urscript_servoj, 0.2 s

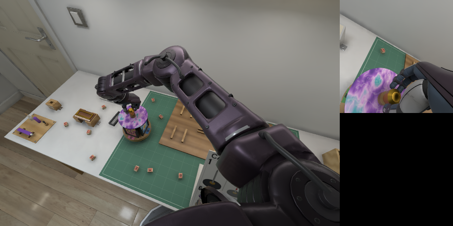R joints 87 7 -122 63 80 -74 128, 574 -57 993, -9 18 -98, 40 -89 -20, 26, tips 13 19 105, 21 57 105, 4 58 105, -8 36 47, -18 35 42. Torso joints 835. Base. Head -26 54. Camera 118 -33 1547, 53 -26 -81, -44 -90 0
servoj([1.5148, 0.1175, -2.1358, 1.0953, 1.4025, -1.2931, 2.2382])
rq_move(171)
set_thumb([0.013, 0.019, 0.105])
set_index([0.021, 0.057, 0.105])
set_middle([0.004, 0.058, 0.105])
set_ring([-0.008, 0.036, 0.047])
set_little([-0.018, 0.035, 0.042])
set_torso([0.835])
set_base([0.000, 0.000, 0.0000])
set_head([-0.4507, 0.9401])

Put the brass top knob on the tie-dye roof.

servoj([1.5451, 0.2090, -2.1524, 1.2580, 1.2590, -1.1127, 1.9137])
rq_move(158)
set_thumb([0.013, 0.016, 0.105])
set_index([0.021, 0.059, 0.105])
set_middle([0.004, 0.060, 0.105])
set_ring([-0.008, 0.035, 0.048])
set_head([-0.4487, 0.9395])
